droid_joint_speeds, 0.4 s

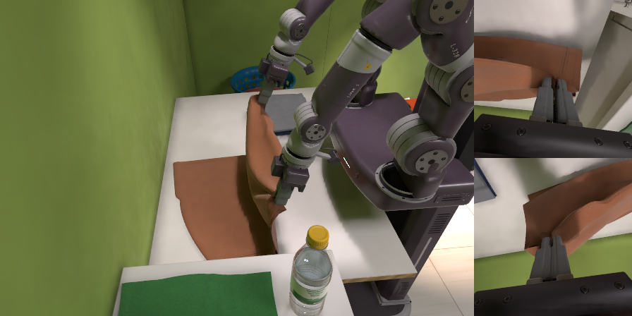R joints -12 -18 19 131 -10 27 20, 350 -145 287, 37 0 -93, 0 100 0, 4. L joints -3 -10 33 128 2 15 -3, 344 174 197, 24 -2 -97, 7 100 0, 8. Torso joints 701. Base. Camera 448 699 776, -1 -76 -65, -100 5 -5

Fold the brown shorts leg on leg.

[0.02, 0.09, 0.04, -0.04, 0.03, -0.03, -0.04, 1.00, 0.00, 0.07, 0.01, -0.03, -0.01, -0.02, 0.04, 0.93, 0.006, 0.000, 0.000, 0.000]
